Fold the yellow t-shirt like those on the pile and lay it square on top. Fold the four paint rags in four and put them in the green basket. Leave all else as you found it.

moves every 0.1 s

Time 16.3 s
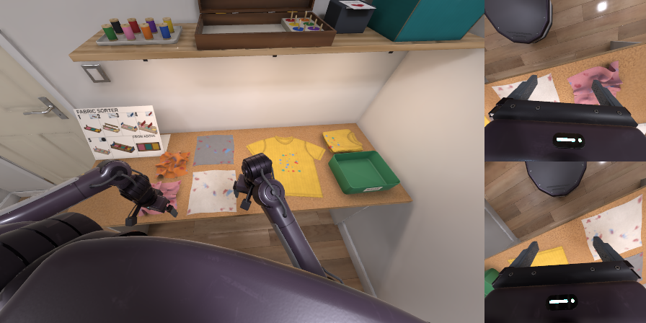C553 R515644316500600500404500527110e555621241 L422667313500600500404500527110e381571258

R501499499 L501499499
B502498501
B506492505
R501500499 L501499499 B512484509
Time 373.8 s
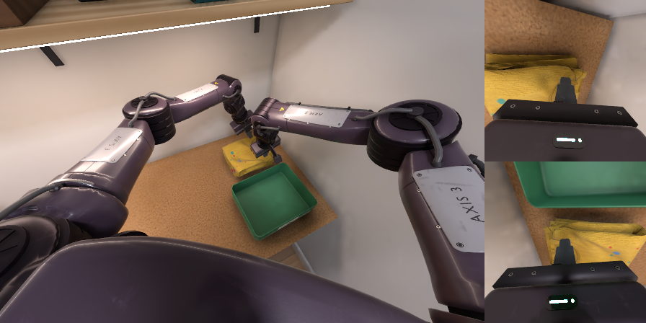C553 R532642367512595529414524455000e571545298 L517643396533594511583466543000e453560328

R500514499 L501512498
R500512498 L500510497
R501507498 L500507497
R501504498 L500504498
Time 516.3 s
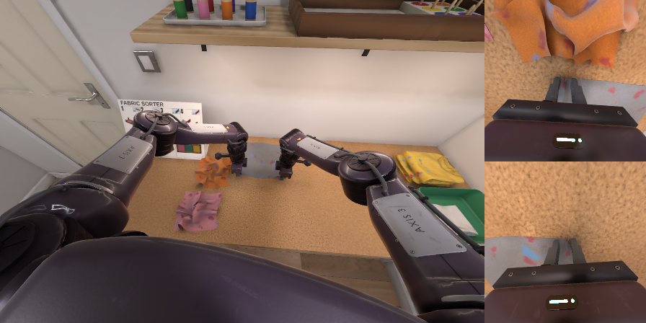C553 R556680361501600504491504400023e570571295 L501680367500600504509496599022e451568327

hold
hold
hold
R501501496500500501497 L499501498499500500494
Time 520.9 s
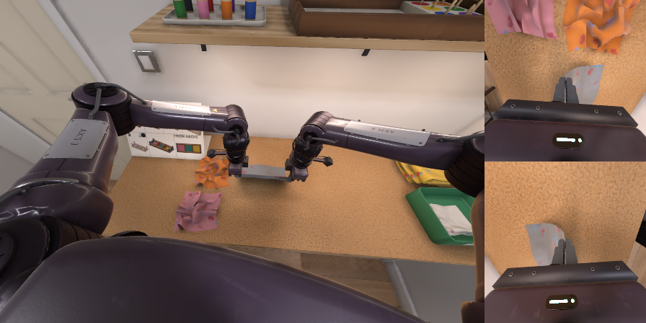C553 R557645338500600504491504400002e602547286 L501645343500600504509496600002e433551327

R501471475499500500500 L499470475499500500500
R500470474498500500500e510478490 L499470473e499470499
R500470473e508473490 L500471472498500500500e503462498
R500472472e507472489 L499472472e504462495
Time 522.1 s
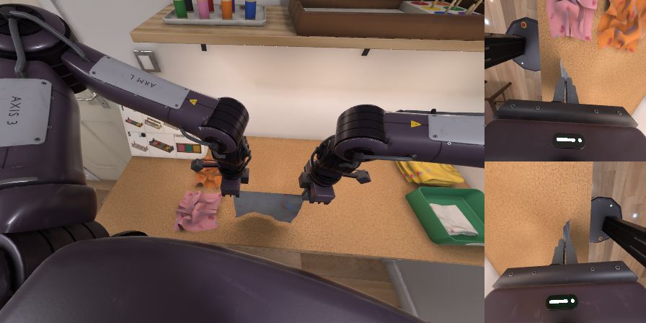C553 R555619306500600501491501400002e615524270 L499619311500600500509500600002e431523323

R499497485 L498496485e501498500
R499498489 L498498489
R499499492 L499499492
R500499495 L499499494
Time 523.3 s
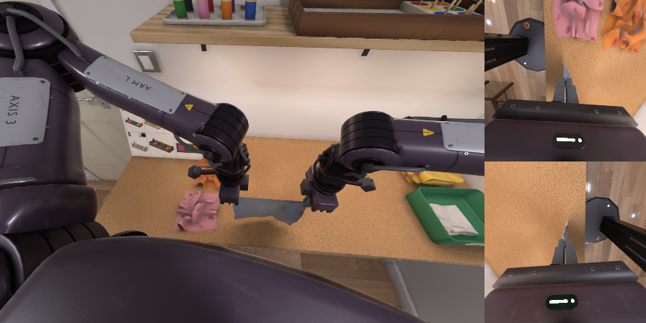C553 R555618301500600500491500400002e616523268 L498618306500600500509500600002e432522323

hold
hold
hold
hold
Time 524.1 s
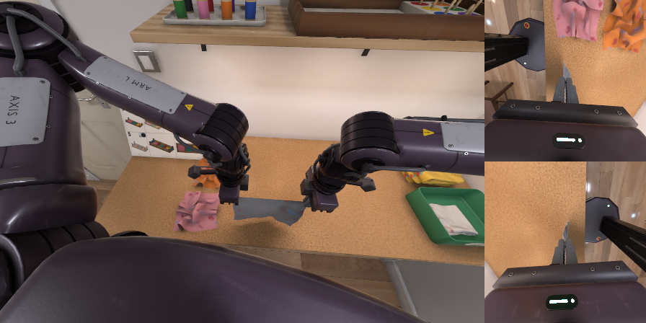C553 R555618301500600500491500400002e616523268 L498618306500600500509500600002e432522323

hold
hold
hold
hold
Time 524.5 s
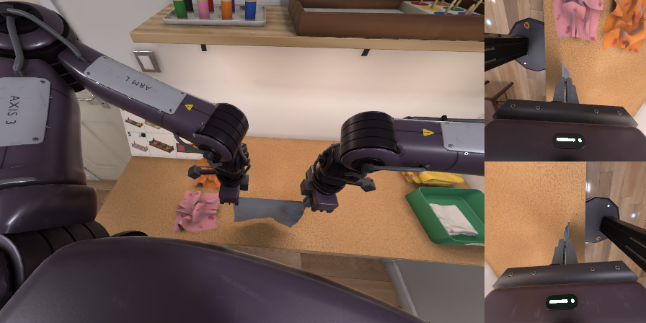C553 R555618301500600500491500400002e616523268 L498618306500600500509500600002e432522323

hold
hold
hold
hold
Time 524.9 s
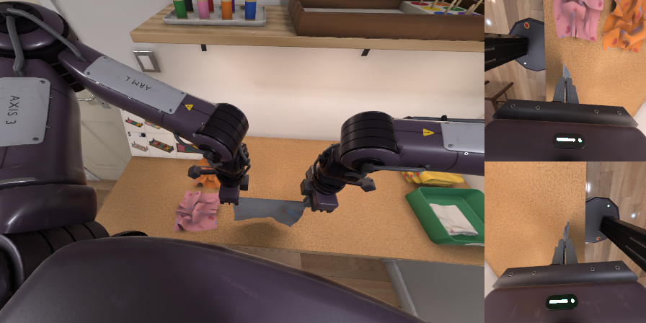C553 R555618301500600500491500400002e616523268 L498618306500600500509500600002e432522323

hold
hold
hold
hold
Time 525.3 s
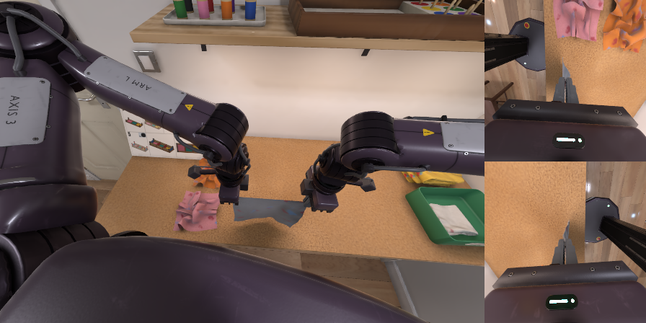C553 R555618301500600500491500400002e616523268 L498618306500600500509500600002e432522323

hold
hold
R500501500 L500501500
R500502500 L500502501
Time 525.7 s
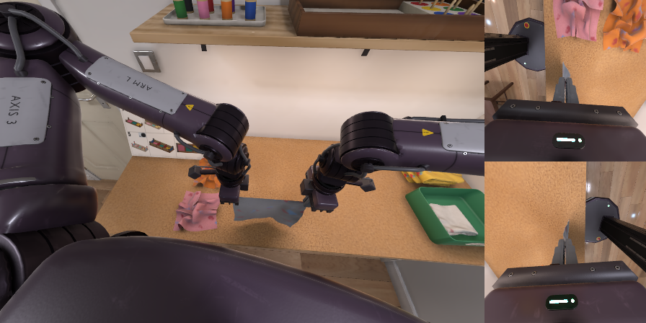C553 R555619301500600500491500400002e616524268 L498619307500600500509500600002e432522323

R500504501 L499505501
R500507503 L499507502
R500509504 L499509504
R500511505 L500511506
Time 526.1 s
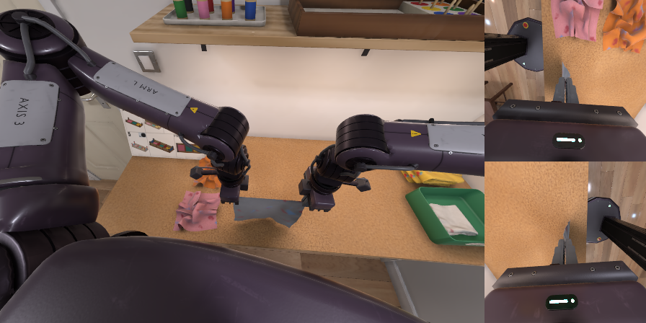C553 R555622303500600500491500400002e616525270 L498622308500600500509500600002e432524323

R501513508 L500513508
R501514510 L500514510
R501514513 L501514513
R501513516 L501513516
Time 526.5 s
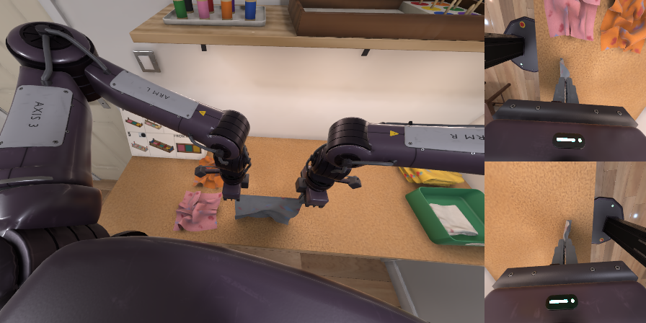C553 R556629308500600500491500400002e614528273 L499628314500600500509500600002e433528325

R501513518 L500513518
R502513519 L501513519
R502513520 L501513520e505504502
R502512520e488505512 L501513521
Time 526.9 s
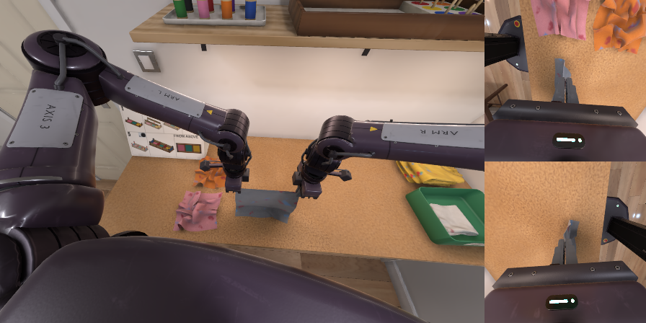C553 R557635317500600500491500400002e611532277 L500634322500600500509500600002e434530326

R502512519 L501513520
R502512519 L501513519
R501513519 L501513519
R502513518 L501512519
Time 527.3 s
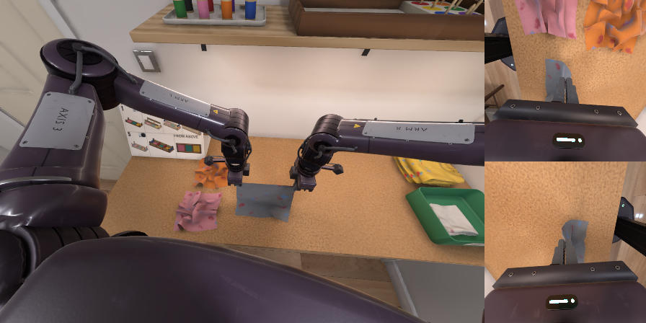C553 R557641326500600500491500400002e607535282 L501641331500600500509500600002e437534327

R502513518 L501512518
R502512518 L501513518
R502512518 L501513518
R501513518 L501512518
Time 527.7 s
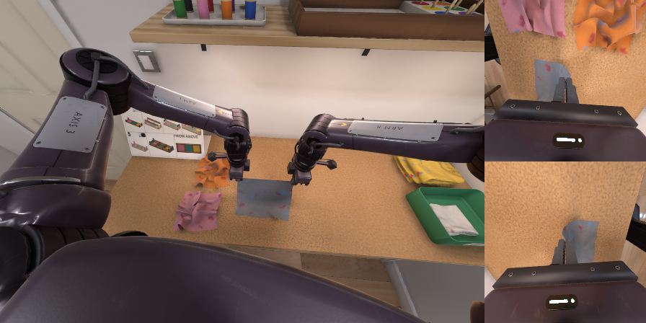C553 R558647335500600500491500400002e602539286 L501647340500600500509500600002e439537328

R501512516 L500511517
R501510515 L500510515
R502507512 L501508511
R502505508 L501506508
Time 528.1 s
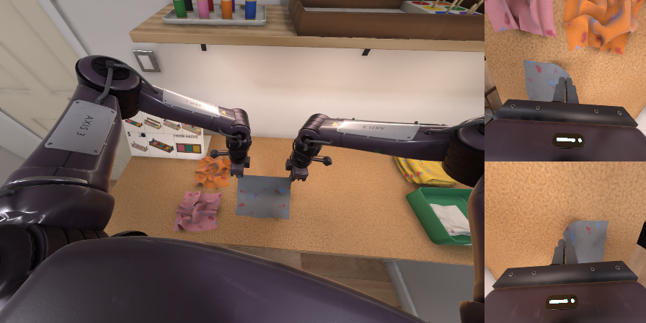C553 R559651341500600500491500400002e598543289 L502651346500600500509500600002e442540328

R501504505 L500504506
R500502502 L500502503
R500500500
hold
hold
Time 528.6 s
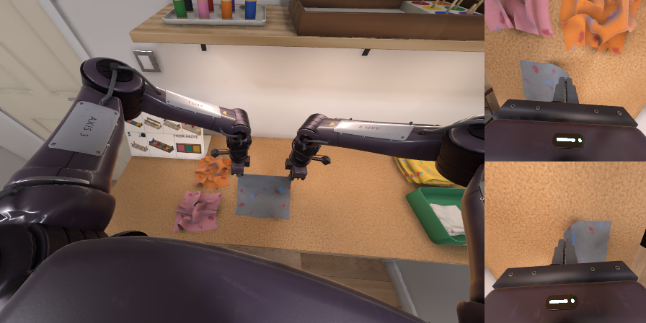C553 R559652343500600500491500400002e596544290 L502652348500600500509500600002e443541329

R501499497 L499499497
R500499495 L499499495e503497500
R500498492e499498500 L499498492
R500498488e501496499 L499498488
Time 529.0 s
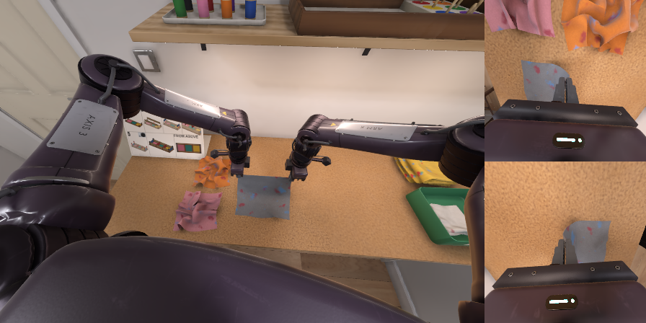C553 R559652341500600500491500400002e597543289 L502652346500600500509500600002e443540328

R500498484 L499498485
R499499481 L498499481
R499501478 L498501478
R498504476 L498504477
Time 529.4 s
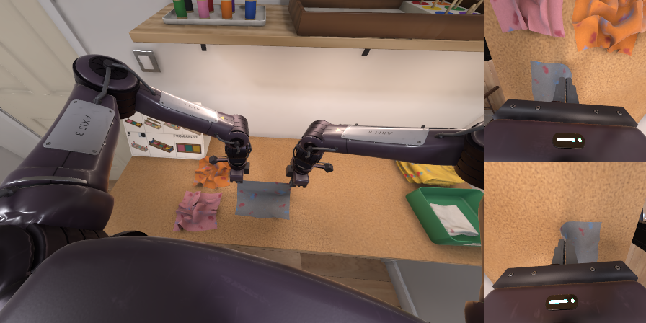C553 R558652333500600501491501400002e601542287 L501652338500600500509500600002e441540328

R498509476 L498508477
R498513476 L497513478
R499515478 L498516480
R499516481 L498516482
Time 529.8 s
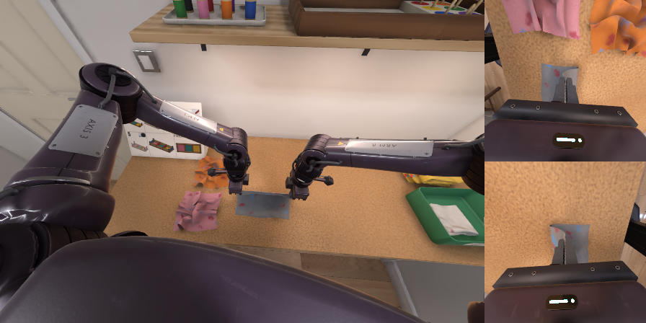C553 R557657324500600501491500400002e605545285 L501657329500600500509500600002e441544329

R499517483 L499516484
R499518485 L499517486501500500500e500519500
R499517487501500500500e503518497 L499518488e499520500
R499517488e504518496 L498517490501500500500
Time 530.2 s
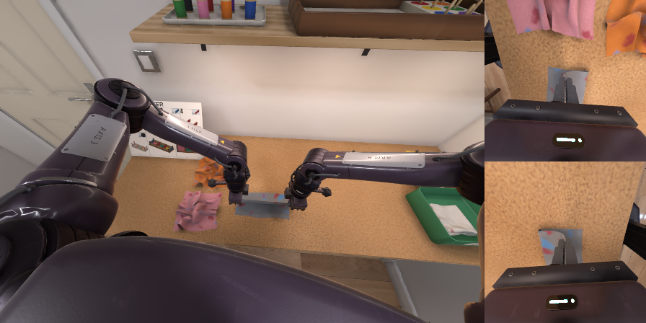C553 R557665317500600501491501400002e606551284 L500665323500600501509499600002e441551329

R500516490501500500500 L499515491
R500514493 L500514493501500500500
R500513494501500499500 L499513494
R499512494 L498512494501500500500
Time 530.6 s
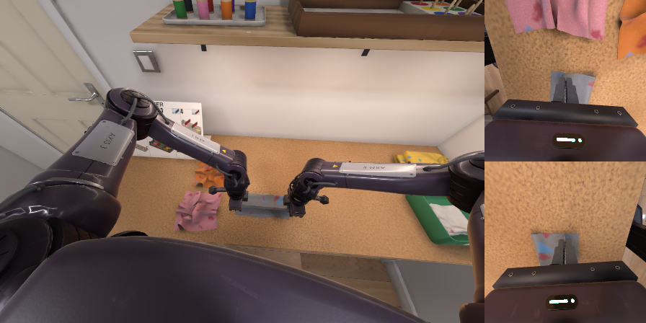C553 R556672314500600502491502400002e606556283 L500672320500600502509498600002e442556329

R499510496501500500500 L499511496
R500508497 L499509496501500500500
R500506498501500500500 L500506498
R500505498 L500505498
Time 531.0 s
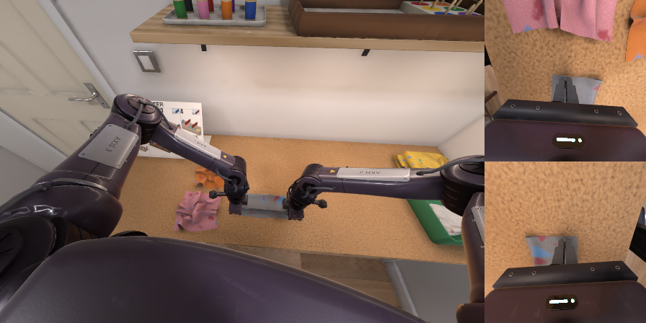C553 R556676313500600503491503400002e606559283 L500676319500600503509497600002e444559328

R500503498
R500503497 L499501499
hold
hold
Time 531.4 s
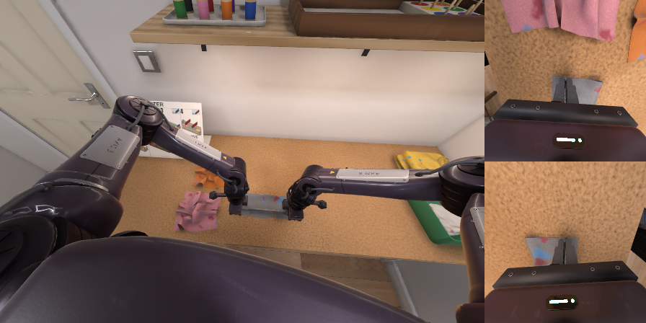C553 R556677313500600504491504401002e606559283 L500678319500600503509497600002e444560328

hold
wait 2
R500500498 L499498499
R500499497 L499497499
R500498497500500500510 L499497498501500500510
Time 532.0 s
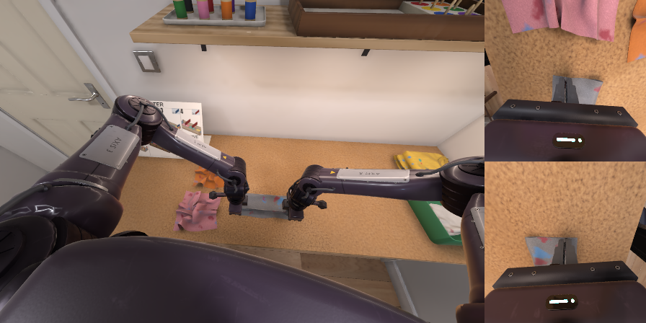C553 R556677313500600504491504400002e606559283 L500677319500600503509497600002e444560328

R500498498500500500506 L500497498501500500506
R500498498500500499519 L500498498500500500519
hold
R499498499 L499499499
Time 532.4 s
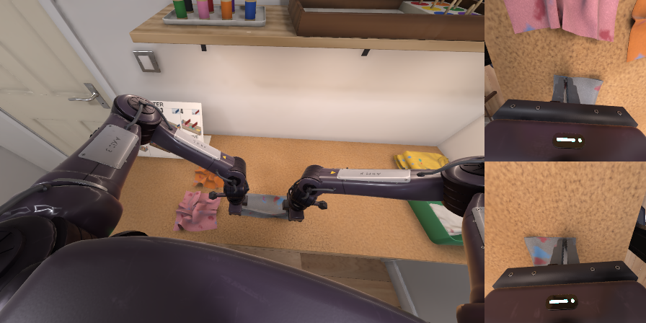C553 R556676312500600504491504400012e606559283 L500676318500600503509497600007e443559328

hold
R499499499 L500499499
hold
R500500499500500500514 L500499499500500500514
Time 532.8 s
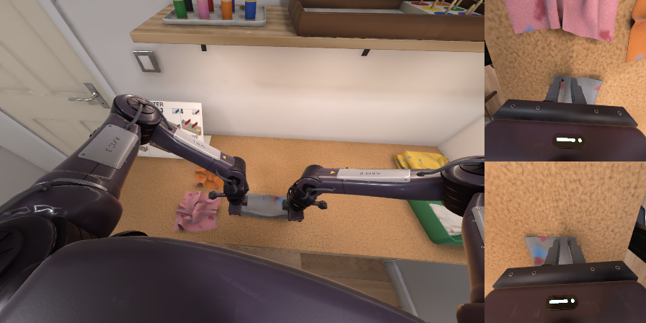C553 R556676312501600504491504400028e606559283 L500676318500600503509497600028e443559328

R500499499
L500499499
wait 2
R500498499 L500498499
R500496499500500500503 L500496499500500500503
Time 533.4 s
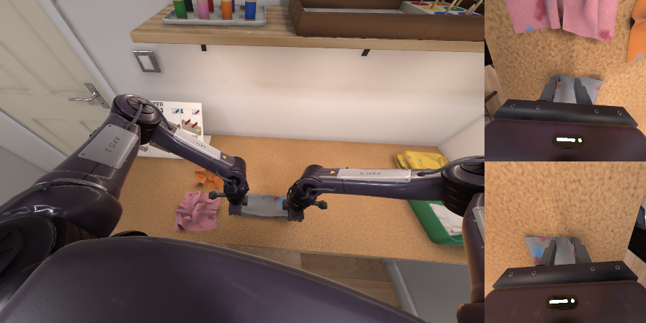C553 R556676312501600503491504400035e606558283 L500676318500600503509497600035e443559328

R500493499 L499493499
R499490500500500500504 L499490500500500500504
R499486502 L500486501
R499483503 L501483503
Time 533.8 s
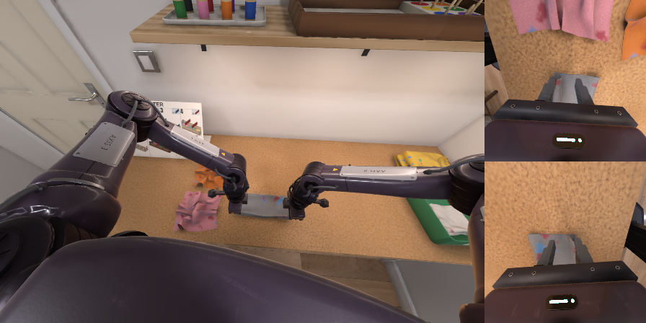C553 R556672313500600503491503400039e607556282 L500672319500600503509497600039e442557328

R499483503 L501484503
R499485502e500491501 L501486503
R500490501e500492501 L500489502
R500494501e498495502 L500493500
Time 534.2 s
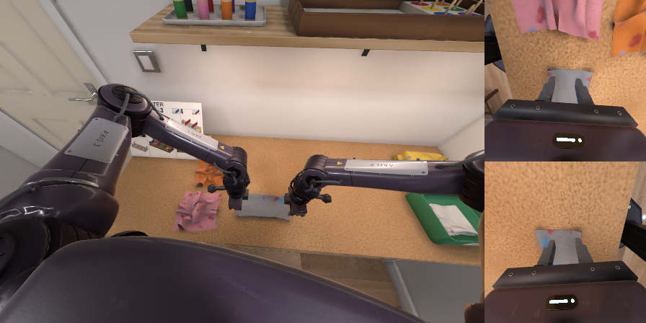C553 R556666314500600503491503400039e608552282 L500666320500600503509497600039e440553329

R500497500 Le502496501
L500499499
hold
hold
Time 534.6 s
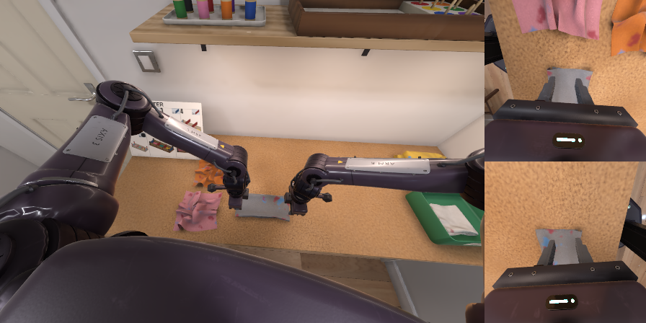C553 R556665314500600503491503400039e608551282 L500665320500600503509497600039e441552329

R499499499
hold
hold
L499500500
hold
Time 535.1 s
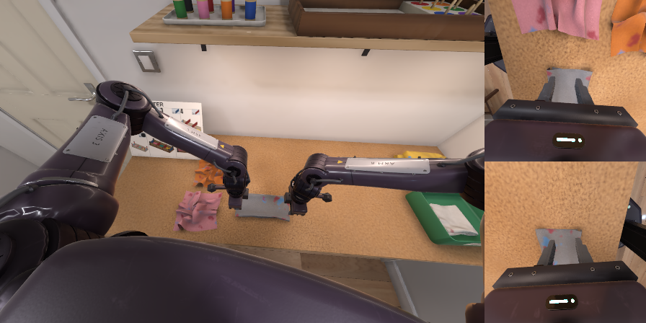C553 R556665314500600503491503400039e608551282 L500665321500600503509497600039e441552329

hold
hold
R499499499500501501500 L499499499500502500500
R497498498501502501500 L499498500500503499500
R493497496501505501500 L499497502500505499500
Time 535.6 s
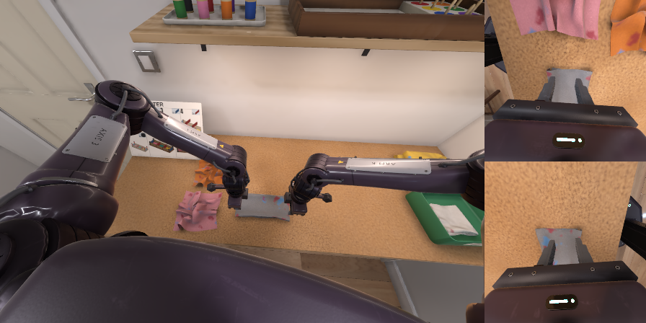C553 R555664314500600504489504401039e608551282 L500665321501600503511497599039e440552329

R490496496501507501500 L499496503500507499500
R487496495501510501500 L499495504499510498500
R484496494501512502500 L498495505499513498500
R481495494501514502500 L498495506499515498500e491497499
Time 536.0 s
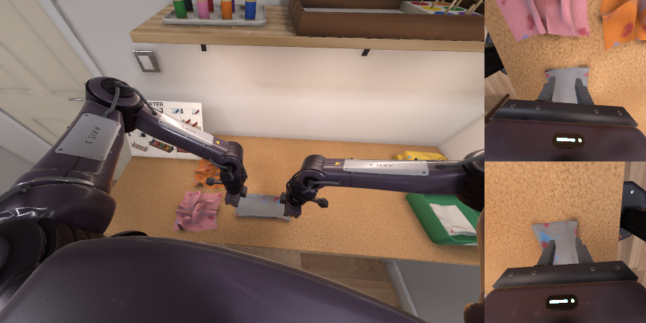C553 R550663312498600506475505403039e608553282 L499663323503600502526497597039e437549328

R480495493501516503500 L499495507499516497500e488502497
R479496494501516503500 L499496507499516497500e490503497
R479497495501516503500 L499497506499517497500e495499498
R478498496501516503500 L500498506498517497500e498495500
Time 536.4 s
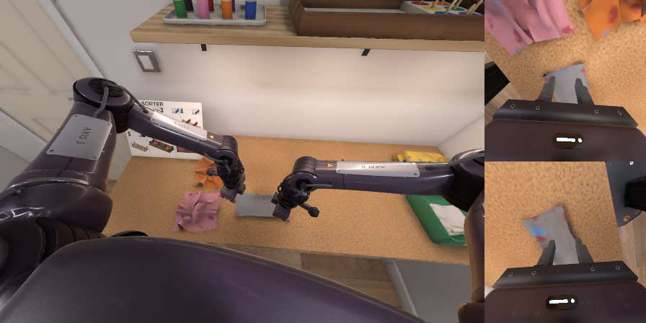C553 R542661311496600507454505411039e605556284 L499661326507600499546498589039e433549327

R479498497502516503500 L500498506498517498500e500496501
R480499497502516503500 L500499505499516498500
R480499498501516502500 L500499505499516497500
R479499499501516502500 L500499505499517497500e496507499
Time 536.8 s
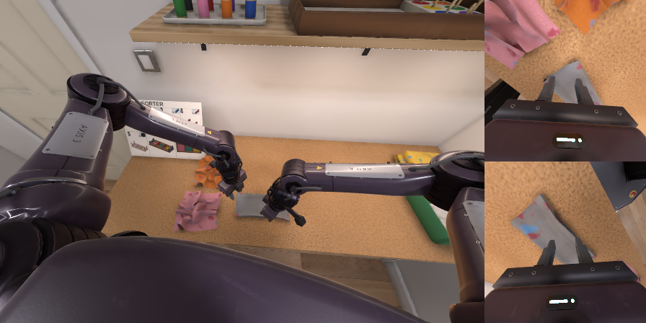C553 R533661310494599511434504425039e601560286 L499661329510599494568498574039e432547327

R479500500502517502497 L500499505499517498497
R479501501502517501500 L500501504498517498500
R480502502502517501500 L502502505498517499497
R480503502502517501500 L502503504498516499500
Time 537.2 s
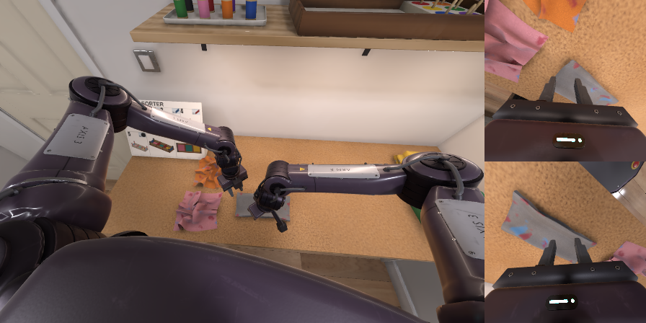C553 R522661310495599515415504448036e593565290 L500662332511599488586497551036e433549327

R480505502503517500500e476510508 L502504503499516499500
R479506502503516500500e474509508 L503506503499517499500
R479507502502516500500 L503507504498517499500
R480508504502517500500 L503508503498516499500
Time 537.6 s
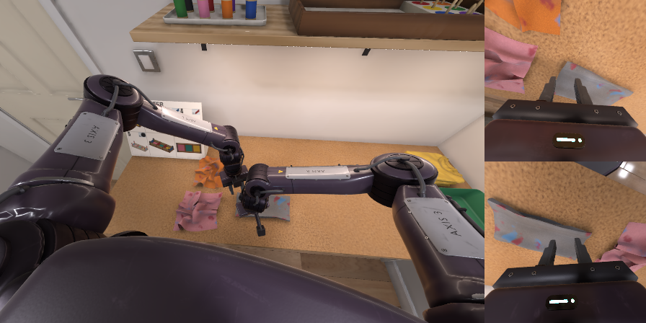C553 R514664312499598519405505468036e582570293 L500664333509598483595496530036e439549328

R481509505502517501500 L504509503499516499500e514510502
R483509504502515501500 L504509502499515499500e514511502
R484508503502513500500 L503508502499513500500e515507501
R487506503502511500500 L503506501499511500500e514506501
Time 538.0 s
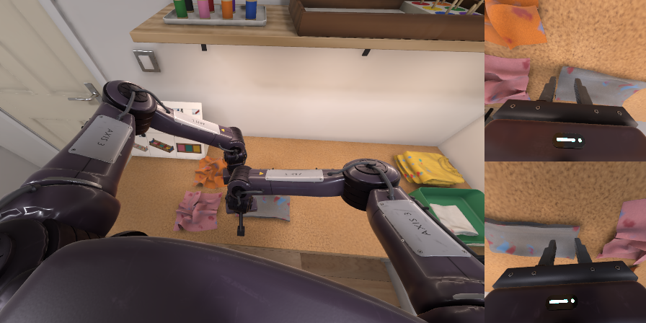C553 R505669314504598521400506495036e571575294 L502669335505598479600496504036e445552329

R490505503501509500500 L503505500499509499500e508509500
R494503502501506500500 L503504500500505499500e505508500
R497502500501503500500 L501502500500503500500e504507500
R499500500
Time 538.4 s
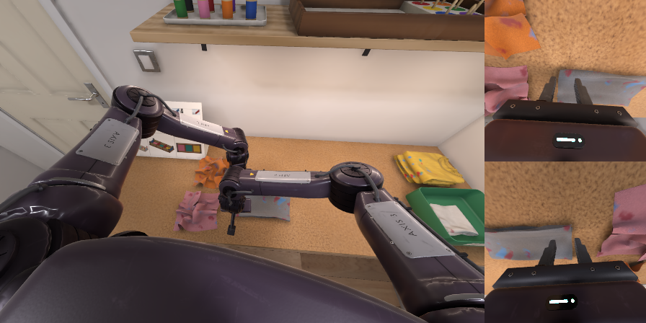C553 R502670316507597522400506505036e566577293 L503671336504597477600495495036e447555329

hold
R501499499500500501500
hold
hold
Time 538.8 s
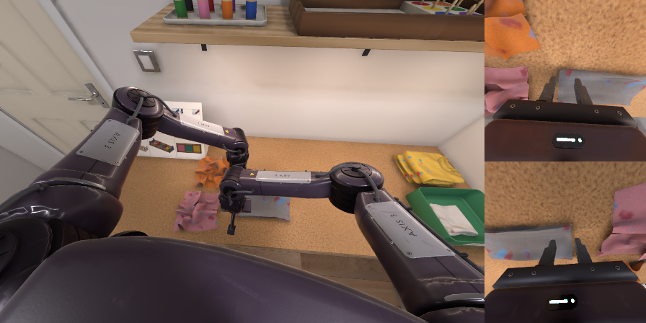C553 R501671316506597522400505506036e566577293 L503671336504597477600495494036e446555329

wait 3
L501499498
hold
L501499499
hold
R500500500
hold
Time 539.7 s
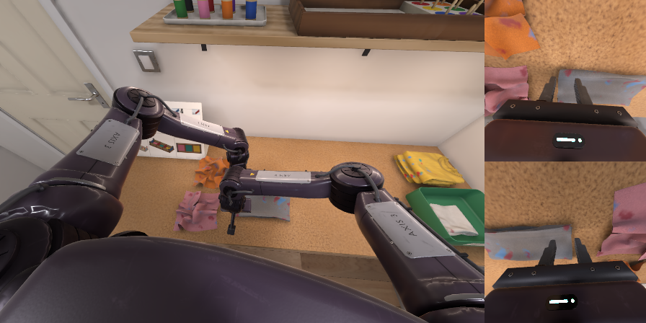C553 R501671316506597522400505505036e566577293 L503671336504597477600495494036e447555329

R500501498 L501500499
R501502498 L501502498
R501504499 L501505498
R501507499 L501507498
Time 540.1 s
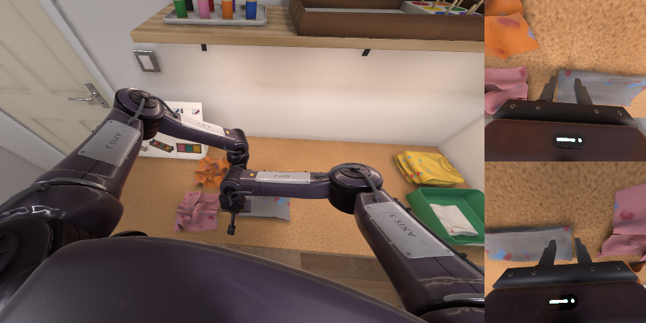C553 R501672316506597522400505506036e566578293 L503672336504597477600495494036e447556329

R501509498 L501508498
R501510498 L501510498
R501510499 L501510498
R501509499 L501509498
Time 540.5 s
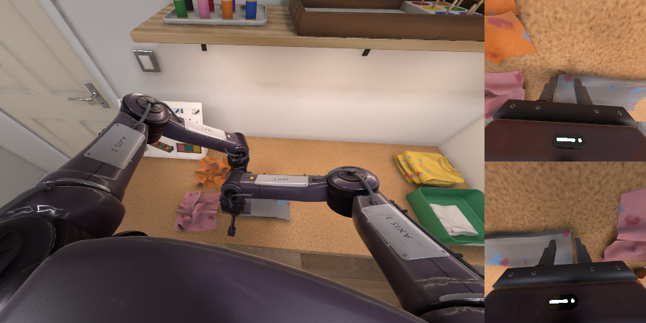C553 R502677316506597522400505506036e565580292 L504676335504597477600495494036e449559329

R501507499 L501508498
R500505498e500508496 L501505499
R501503499e501509495 L501502499
R501501499e501506497
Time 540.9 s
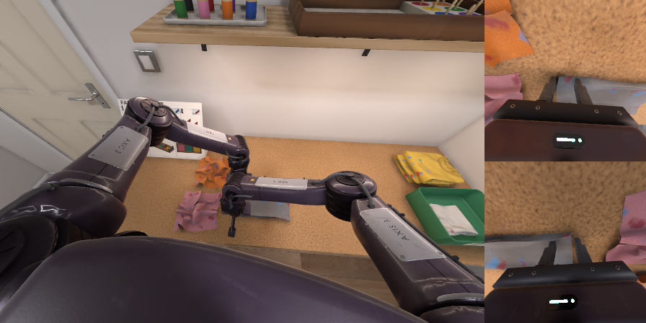C553 R501679316506597522400505505036e566583291 L504679335504597477600495495036e450561328

hold
hold
hold
R501502499500500500495 L501502498500500500495
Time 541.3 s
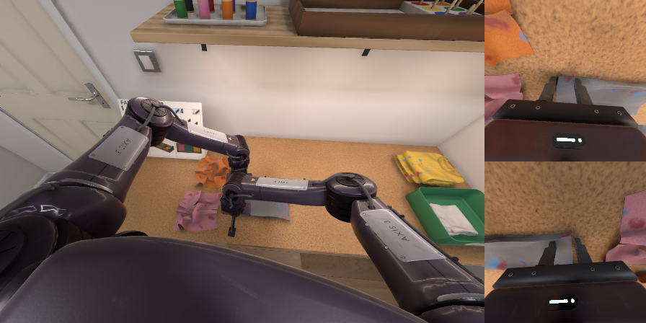C553 R501679316506597522400505505036e566583291 L504679335503597477600495495036e450561329

hold
hold
hold
hold
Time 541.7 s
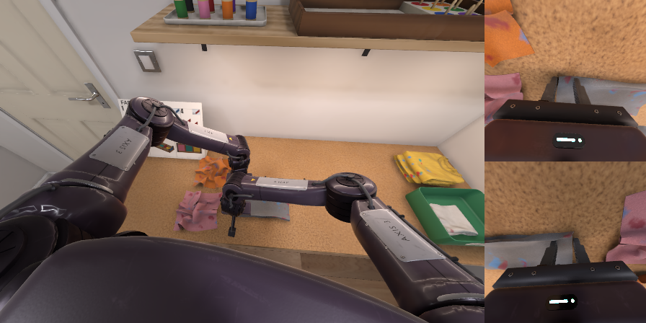C553 R502679316506597522400505505032e566583291 L504679336503597478600496495032e451561329

hold
R501502499500500500495 L502501498500500499495
R502502499 L503501498
R502502499500500500496 L503501499500500499496
